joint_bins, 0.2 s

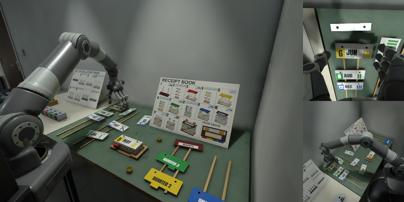R joints 14 49 11 67 -32 78 96, 740 -93 52, -1 -1 -100, -51 -86 1, 131, tips 0 -78 176, 30 76 178, 0 76 178, -30 76 178. Torso joints 623. Base. Camera -286 -435 449, 93 7 -35, 7 -100 -3

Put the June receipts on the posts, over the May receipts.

128 128 128 128 128 127 128 221 128 127 127 128 129 128 128 128 128 128 129 129 128 128 128 128
